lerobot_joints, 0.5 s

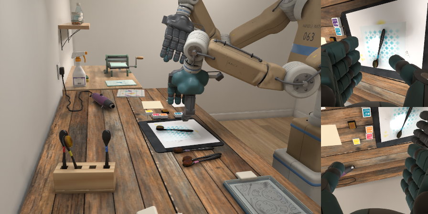R joints 39 39 105 52 -116 -56, 579 -309 278, 31 15 -94, 8 98 18, 128, tips 0 -78 180, 43 76 183, 14 76 183, -14 76 183, -43 76 183. L joints 47 -9 69 25 -103 -69, 584 -79 121, -4 -46 -89, 9 88 -46, 60, tips 0 44 180, 43 -42 184, 14 -42 184, -14 -42 184, -43 -42 184. Torso joints 514. Camera 904 857 433, -23 -92 -30, -97 23 3
{"right_j1.pos": 39.0, "right_j2.pos": 38.9, "right_j3.pos": 105.1, "right_j4.pos": 51.6, "right_j5.pos": -115.9, "right_j6.pos": -56.3, "right_grip.pos": 82, "right_thumb_x.pos": 0.0, "right_thumb_y.pos": -78.4, "right_thumb_z.pos": 180.3, "right_index_x.pos": 42.7, "right_index_y.pos": 75.6, "right_index_z.pos": 183.4, "right_middle_x.pos": 14.2, "right_middle_y.pos": 75.6, "right_middle_z.pos": 183.4, "right_ring_x.pos": -14.2, "right_ring_y.pos": 75.6, "right_ring_z.pos": 183.4, "right_little_x.pos": -42.7, "right_little_y.pos": 75.6, "right_little_z.pos": 183.4, "left_j1.pos": 47.0, "left_j2.pos": -9.4, "left_j3.pos": 68.6, "left_j4.pos": 25.3, "left_j5.pos": -103.0, "left_j6.pos": -68.8, "left_grip.pos": 39, "left_thumb_x.pos": 0.0, "left_thumb_y.pos": 44.5, "left_thumb_z.pos": 180.4, "left_index_x.pos": 42.7, "left_index_y.pos": -41.7, "left_index_z.pos": 184.0, "left_middle_x.pos": 14.2, "left_middle_y.pos": -41.7, "left_middle_z.pos": 184.0, "left_ring_x.pos": -14.2, "left_ring_y.pos": -41.7, "left_ring_z.pos": 184.0, "left_little_x.pos": -42.7, "left_little_y.pos": -41.7, "left_little_z.pos": 184.0, "t1.pos": 514.1}

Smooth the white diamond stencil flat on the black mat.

{"right_j1.pos": 39.0, "right_j2.pos": 39.0, "right_j3.pos": 105.0, "right_j4.pos": 51.6, "right_j5.pos": -115.8, "right_j6.pos": -56.3, "right_grip.pos": 82, "right_thumb_x.pos": 0.0, "right_thumb_y.pos": -78.4, "right_thumb_z.pos": 180.2, "right_index_x.pos": 42.7, "right_index_y.pos": 74.8, "right_index_z.pos": 183.5, "right_middle_x.pos": 14.2, "right_middle_y.pos": 74.8, "right_middle_z.pos": 183.5, "right_ring_x.pos": -14.2, "right_ring_y.pos": 74.8, "right_ring_z.pos": 183.5, "right_little_x.pos": -42.7, "right_little_y.pos": 76.3, "right_little_z.pos": 183.7, "left_j1.pos": 48.3, "left_j2.pos": -3.0, "left_j3.pos": 81.0, "left_j4.pos": 33.7, "left_j5.pos": -116.0, "left_j6.pos": -62.7, "left_grip.pos": 39, "left_thumb_x.pos": 0.0, "left_thumb_y.pos": 44.7, "left_thumb_z.pos": 180.5, "left_index_x.pos": 42.7, "left_index_y.pos": -41.8, "left_index_z.pos": 183.9, "left_middle_x.pos": 14.2, "left_middle_y.pos": -41.8, "left_middle_z.pos": 183.9, "left_ring_x.pos": -14.2, "left_ring_y.pos": -41.8, "left_ring_z.pos": 183.9, "left_little_x.pos": -42.7, "left_little_y.pos": -41.8, "left_little_z.pos": 183.9, "t1.pos": 514.0}
